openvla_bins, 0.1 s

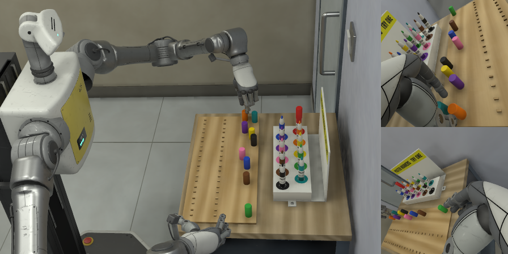R 23 233 1453, -14 -33 93, 97 16 20, 104, tips 9 -10 133, 25 112 135, 6 113 135, -11 113 131. L 188 -73 1973, 10 77 63, -32 -57 76, 19, tips 14 -26 134, 16 -75 136, 7 -47 80, -10 -43 71. Base. Camera 1269, -10 -77 -63

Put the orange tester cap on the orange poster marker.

128 128 128 128 128 128 255 128 128 128 128 128 128 128 128 128 128 128 128 129 132 133 128 128 128 36 129 125 128 128 131 128 128 128 128 128 128 128 128 128 128
